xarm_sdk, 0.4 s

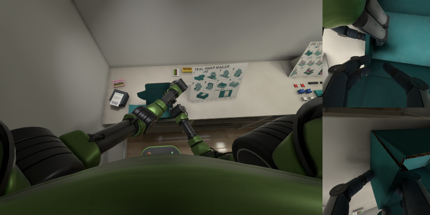R 457 -118 35, 40 32 -86, -16 95 28, 5, tips 0 -11 144, 12 11 145, -12 10 145. L 502 -93 94, 3 -8 -100, -3 100 -8, 23, tips 0 22 145, 12 -20 148, -12 -17 147. Base. Camera 86 -5 978, 39 -2 -92, -6 -100 0
right.set_servo_cartesian([457.1, -117.8, 35.3, 162.1, 25.5, -178.3])
right.set_gripper_position(32)
right.move_thumb(0.0, -11.2, 143.6)
right.move_index(11.5, 10.9, 145.5)
right.move_middle(-11.5, 10.3, 144.9)
left.set_servo_cartesian([501.6, -92.7, 94.3, -175.2, 1.4, -178.3])
left.set_gripper_position(155)
left.move_thumb(0.0, 21.6, 145.2)
left.move_index(11.5, -19.9, 148.3)
left.move_middle(-11.5, -17.1, 146.9)
base.move(0.0, 0.0, 0.0)

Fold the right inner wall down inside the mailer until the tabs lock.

right.set_servo_cartesian([458.2, -118.2, 33.2, 161.9, 25.1, -178.4])
right.set_gripper_position(0)
right.move_thumb(0.0, -8.2, 143.6)
right.move_index(11.5, 5.9, 143.5)
right.move_middle(-11.5, 0.3, 140.9)
left.set_servo_cartesian([502.0, -93.7, 96.1, -177.0, 1.9, -178.2])
left.set_gripper_position(152)
left.move_thumb(0.0, 21.8, 145.3)
left.move_index(11.5, -17.7, 150.0)
left.move_middle(-11.5, -19.1, 146.9)
